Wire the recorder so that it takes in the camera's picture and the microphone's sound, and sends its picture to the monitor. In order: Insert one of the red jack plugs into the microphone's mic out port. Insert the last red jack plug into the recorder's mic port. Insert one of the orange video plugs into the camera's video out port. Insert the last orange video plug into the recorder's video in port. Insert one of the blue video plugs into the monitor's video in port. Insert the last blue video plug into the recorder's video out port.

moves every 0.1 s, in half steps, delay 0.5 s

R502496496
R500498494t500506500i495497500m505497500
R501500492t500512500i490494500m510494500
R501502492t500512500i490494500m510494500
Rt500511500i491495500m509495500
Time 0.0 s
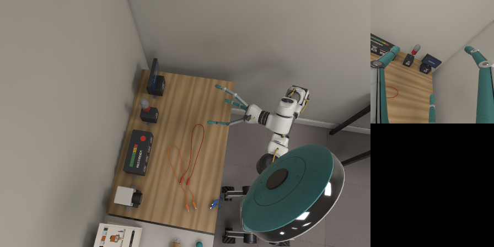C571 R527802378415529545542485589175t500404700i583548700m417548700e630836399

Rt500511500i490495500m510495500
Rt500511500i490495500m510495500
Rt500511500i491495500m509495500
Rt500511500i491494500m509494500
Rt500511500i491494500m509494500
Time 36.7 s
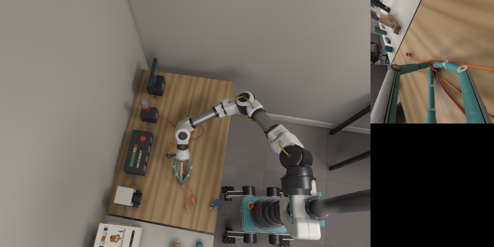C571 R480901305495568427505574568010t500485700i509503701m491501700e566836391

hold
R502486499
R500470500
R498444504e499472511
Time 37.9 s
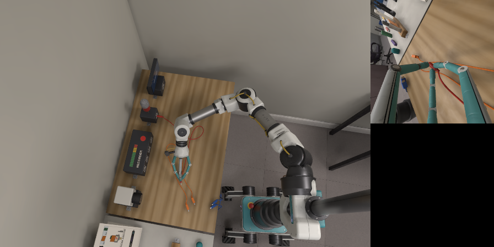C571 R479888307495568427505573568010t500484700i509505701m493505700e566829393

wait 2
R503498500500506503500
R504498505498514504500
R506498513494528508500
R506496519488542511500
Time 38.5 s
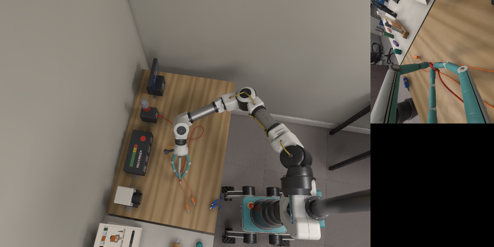C571 R479886308495568427505574568010t500484700i509505701m493505700e566829394

R504498523485554513500
R504498526486560515500
R503498527486562515500
R503498527486562515500
R501498528486564515500
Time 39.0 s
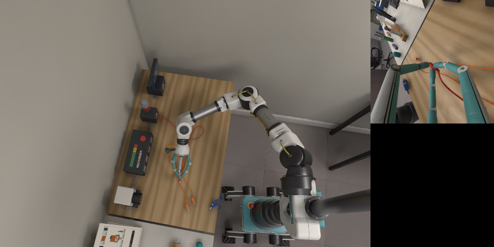C571 R478886310485566426510575565010t500484700i509504701m493505700e574828398

R498500528486564515500
R495498528486564515500
R493496528486564512500
R490494531488566511500
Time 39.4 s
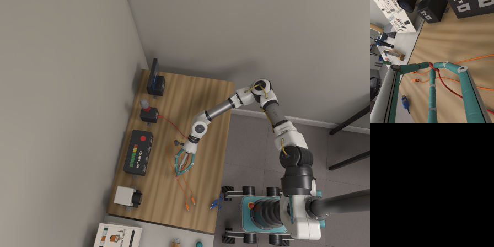C571 R477886315453557432525582551010t500484700i509504701m493505700e590822404

R489498536489566509500
R487500546491566505500
R484500554491568502500
R477500565492568497500
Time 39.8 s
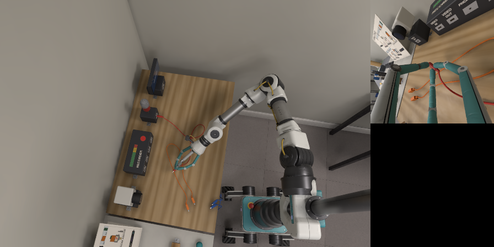C571 R475886322425546452534588532010t500484700i509504701m493505700e595817405

R471504576495566491500e457536482
R459506584495562488500
R445508583495556486500
R432512568496544490500
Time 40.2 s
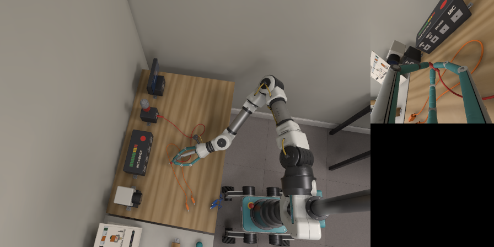C571 R471885332410541483539591510010t500484700i509504701m493505700e593823404

R428514548499528493500
R436512527500514497500
R451508514
R473502505500502500500
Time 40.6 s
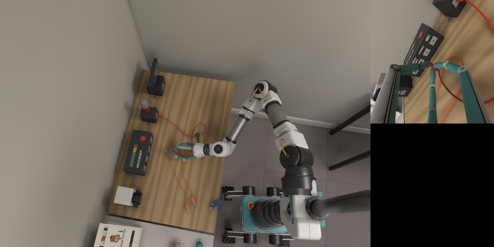C571 R465887348413545517544589489010t500484700i509504701m493505700e584830400

hold
hold
hold
hold
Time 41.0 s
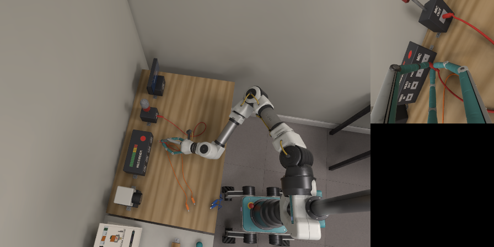C571 R453891358419550530546587480010t500484700i509504701m493505700e576835396

hold
R499500496499502496500
R496504493496504490500
R491512484493508480500
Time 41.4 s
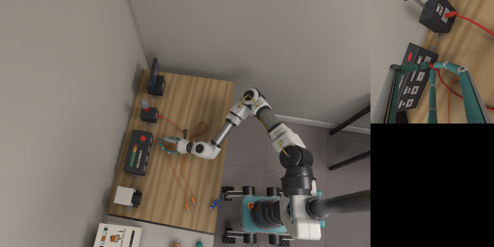C571 R451891358419550530546587480010t500484700i509504701m493505700e575835395

R490518480492508473500
R490522480492508473500
R494524484493506477500
R498522489
R500518494
R501510499
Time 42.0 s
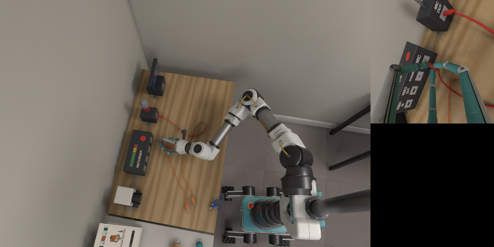C571 R450893357424557531552582476010t500484700i509504701m493505700e570836393

R501504499
hold
hold
hold
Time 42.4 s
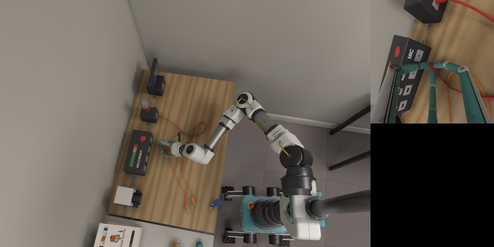C571 R449899355433567531561574471010t500484700i509504701m493506700e566837390

Ri496498499m502498499
R502494499i500500501m500500501
Rt500499500i501501500m500501500
Rt500498500i501502499m500502499
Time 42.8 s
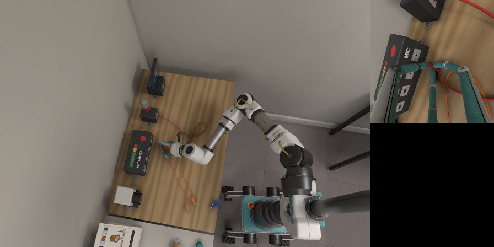C571 R449900355433567531561574471010t500484700i509504701m493506700e566837390

Rt500497500i501502499m499501499
Rt500496500i501502499m498501499
Rt500495500i506504500m493504500
Rt500498500i505503499m494503500
